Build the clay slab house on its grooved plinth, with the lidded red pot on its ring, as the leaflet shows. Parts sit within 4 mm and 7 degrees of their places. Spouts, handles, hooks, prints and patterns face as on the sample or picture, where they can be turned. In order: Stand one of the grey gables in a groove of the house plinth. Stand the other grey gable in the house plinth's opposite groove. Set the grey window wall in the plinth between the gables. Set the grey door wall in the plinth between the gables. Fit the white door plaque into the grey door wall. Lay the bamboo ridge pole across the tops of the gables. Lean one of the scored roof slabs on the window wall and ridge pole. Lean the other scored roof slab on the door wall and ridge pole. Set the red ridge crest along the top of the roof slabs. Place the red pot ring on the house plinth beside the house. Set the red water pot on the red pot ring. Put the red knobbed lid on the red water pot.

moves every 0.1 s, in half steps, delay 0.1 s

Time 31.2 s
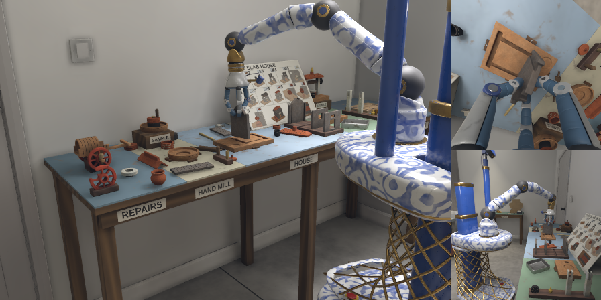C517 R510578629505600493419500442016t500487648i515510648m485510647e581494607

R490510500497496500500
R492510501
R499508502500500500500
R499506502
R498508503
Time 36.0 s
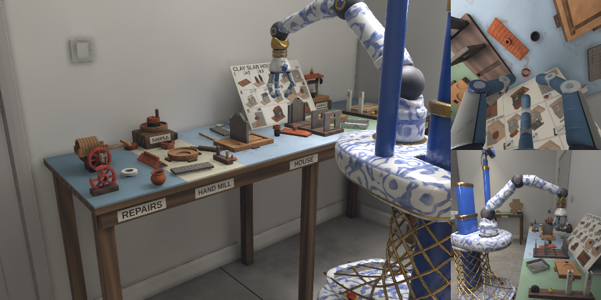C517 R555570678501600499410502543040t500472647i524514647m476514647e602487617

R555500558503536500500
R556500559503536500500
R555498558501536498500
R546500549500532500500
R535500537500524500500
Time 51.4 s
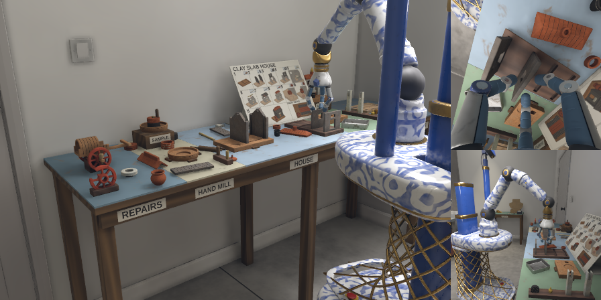C517 R595585673500600499440501580034t500475647i522513647m478512646e617476611

R500508500
hold
hold
hold
Rt500508502i493496500m507496500
hold
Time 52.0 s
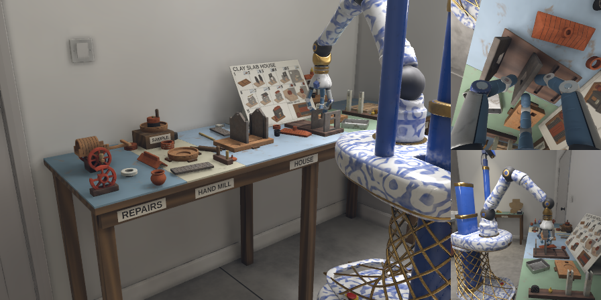C517 R595587673500600499440501580034t500475647i522513647m478512646e617477611

Rt500510501i492496500m507496500
Rt500512498
Rt500509498
Rt500508498i499499500m502499500
Rt500510496i498497499m503497499
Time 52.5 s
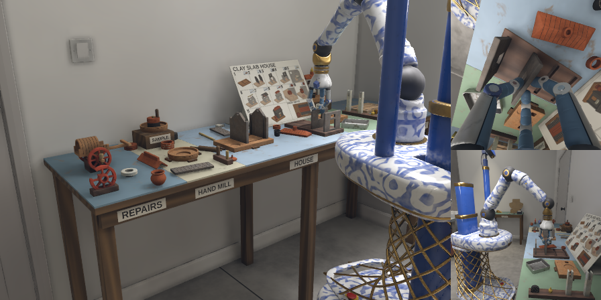C517 R595586673500600499440501580015t500488648i514510647m485509647e617477611

Rt500513494i498495498m504495498
Rt500514493i497492498m505493498
Rt500515492i496490497m505491497
Rt500515491i496488496m505489496
Rt500516489i495486495m505488495
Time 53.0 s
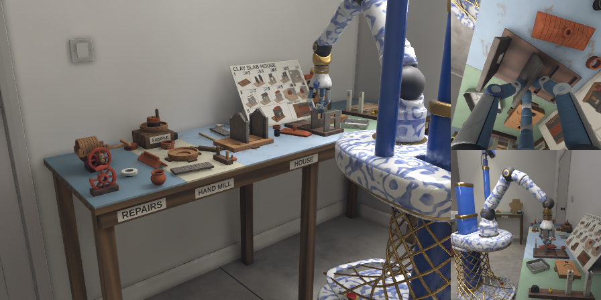C517 R595586673500600499440501580013t500491648i514510647m486510648e617477611

R500496500
R500476500
R498454499
R491430496
R479418492
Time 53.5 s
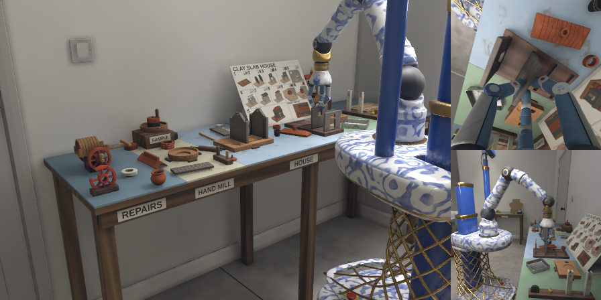C517 R595582673500600499440501580012t500490647i514508647m487508647e617475609

R448426480500500497500
R419446470501500496500
R402458465
R401462464501500498500
R401464464501500498500
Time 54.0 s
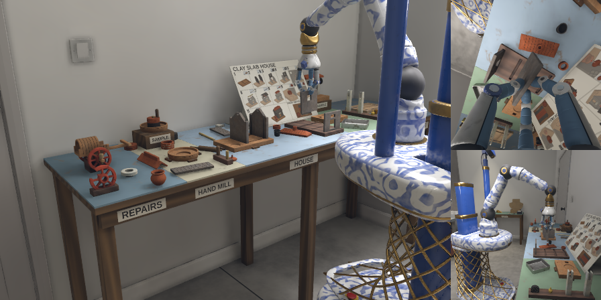C517 R579565668503600500440502580012t500490647i514508647m487508647e614472601

R401464464501500498500
R399464463501500498500
R401464464501500498500
R399468466501500498500
R398470465501500498500
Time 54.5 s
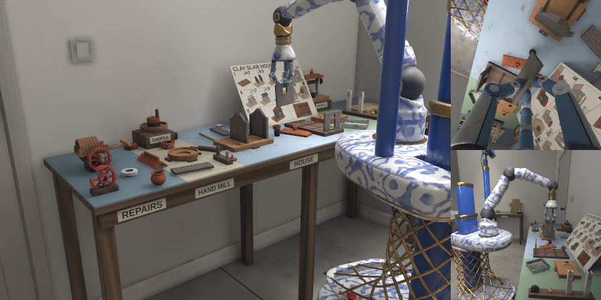C517 R553556658505600501440502580012t500490647i514508647m487508647e604474599

R397478462501500498500
R396486461501500498500
R399498466
R404508466501500498500
R420516471
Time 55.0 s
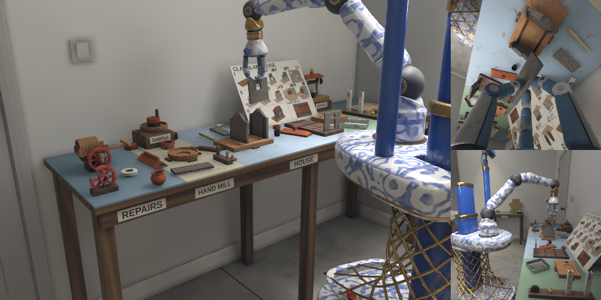C517 R526551648507600503440502580012t500490647i514508647m487508647e589483600

R442522478
R468524490502500501500
R490522498
R500516500
R502508501
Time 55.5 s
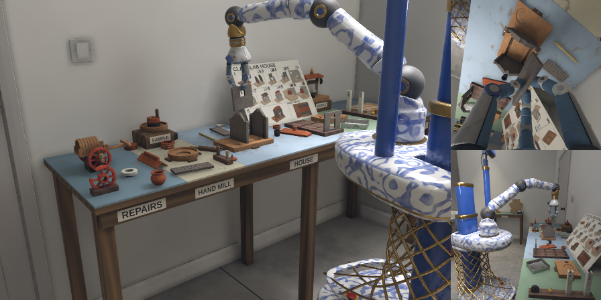C517 R513557643508600504440502580012t500490647i514508647m487508647e579492600

hold
hold
hold
R498508496505502503500
R497516493510504507500
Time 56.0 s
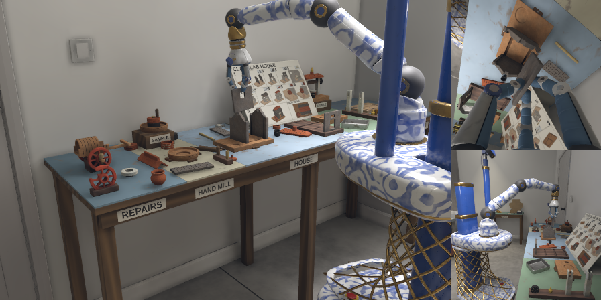C517 R513558643508600504440501580012t500490647i514508647m487508647e579492600

R500514493
R500512497
R497510498
R495510497
R500510497500500503500
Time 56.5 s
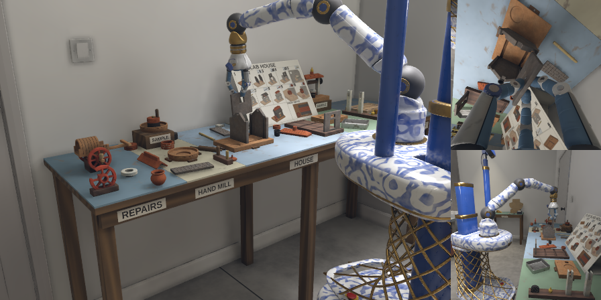C517 R512562642505600508442496581012t500490647i514508647m487508647e580489598

R502510501
R504504501499500502500
hold
R500498500
hold
R502500501499500502500
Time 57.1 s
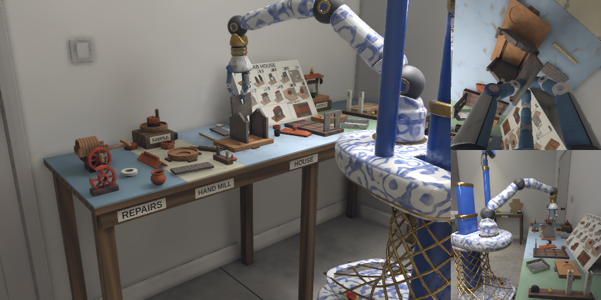C517 R512564642504600508442496581012t500490647i514508647m487508647e581489598

R505504503497500505500
R509512504496500509500
R510528502494500508500
R509544501495500507500
R503558502
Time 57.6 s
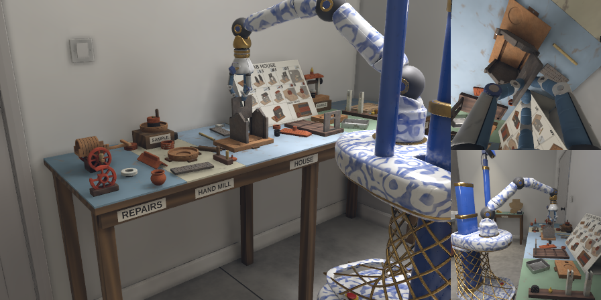C517 R514567642499600505442496581012t500490647i514508647m487509647e583487600

R501566498
R501560498
R503548500
R503534500
R501524498t500503500i499500500m500499500
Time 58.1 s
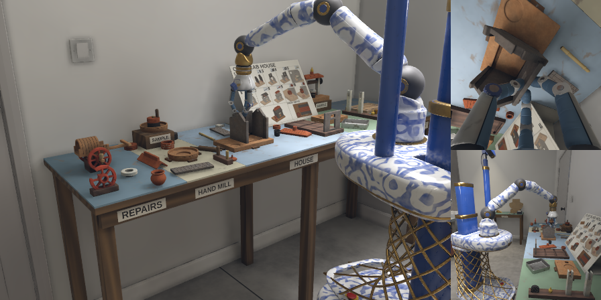C517 R514582643498600504442496581012t500490647i514508647m487509647e581490602

R501514498t500505500i499499499m500498500
R501508498t500508499i498498498m500497499
R500502500t500511497i498496497m501494498
Rt500512495i497494497m501492497
Rt500512492i497491496m502489496
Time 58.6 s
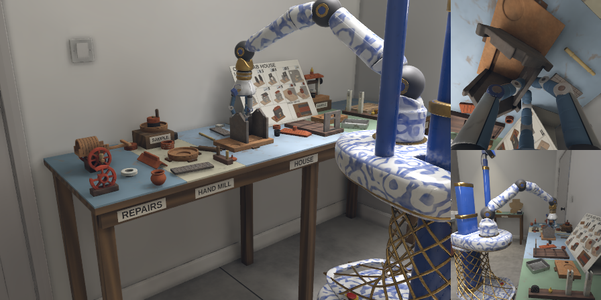C517 R515586642498600504442496581013t500491649i514511647m486511647e581491603

hold
Rt500501499i500498500m501498500
R500500500t500501500i500500501m500500501
Rt500501501i501501501m499501501
Rt500500501i501501500m498501500
